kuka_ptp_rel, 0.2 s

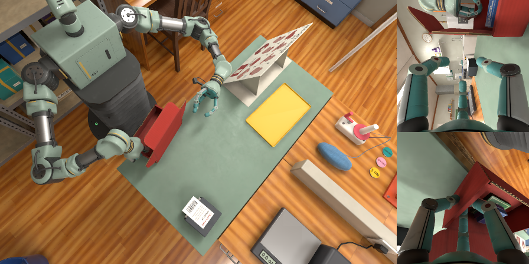R joints 80 39 -67 111 -133 116 105, 491 -137 912, 12 21 -97, -28 95 17, 3, tips 0 -15 145, 5 5 145, -6 5 144. L joints 58 56 -55 92 -44 56 119, 557 168 1002, 24 -97 -7, -50 -6 -86, 60, tips 0 38 147, 33 -19 147, -33 -19 146. Torso joints 272. Base. Camera 751 -182 1919, -13 28 -95, 73 68 10

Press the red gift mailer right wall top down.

R: PTP_REL {A1 0.10, A2 -0.11, A3 0.09, A4 0.41, A5 -0.70, A6 0.61, A7 2.10}
R: GRIP(23.7)
L: GRIP(60.1)
